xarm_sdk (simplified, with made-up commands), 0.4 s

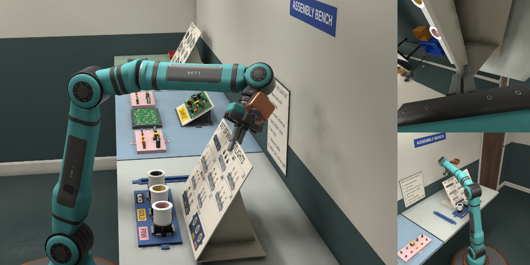R 553 -391 251, -48 -40 -78, 86 -6 -50, 3. Base. Camera 118 -1952 858, 20 92 -33, 98 -21 -1
arm.set_servo_cartesian([553.0, -391.5, 251.2, -147.3, 22.2, 99.4])
arm.set_gripper_position(21)
base.move(0.0, 0.0, 0.0)

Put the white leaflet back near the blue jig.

arm.set_servo_cartesian([553.1, -391.1, 249.6, -147.1, 22.1, 99.5])
arm.set_gripper_position(0)
base.move(0.1, 0.2, 0.0)
